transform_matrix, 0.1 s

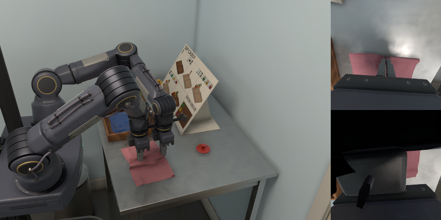R 401 -14 42, 0 0 -100, 19 -98 0, 2. L 497 5 42, 0 0 -100, 19 -98 0, 3. Base. Camera 323 -946 900, 15 81 -56, 98 -17 2
right matrix: 0.982 0.189 -0.002 0.401 0.189 -0.982 0.000 -0.014 -0.002 0.000 -1.000 0.042; gripper: 0.002
left matrix: 0.981 0.192 -0.002 0.497 0.192 -0.981 -0.002 0.005 -0.002 0.001 -1.000 0.042; gripper: 0.003
base: 0.000 0.000 0.000

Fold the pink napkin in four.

right matrix: 0.982 0.189 -0.001 0.400 0.189 -0.982 -0.001 -0.014 -0.001 0.001 -1.000 0.020; gripper: 0.042
left matrix: 0.981 0.192 -0.003 0.499 0.192 -0.981 -0.002 0.005 -0.003 0.001 -1.000 0.020; gripper: 0.043
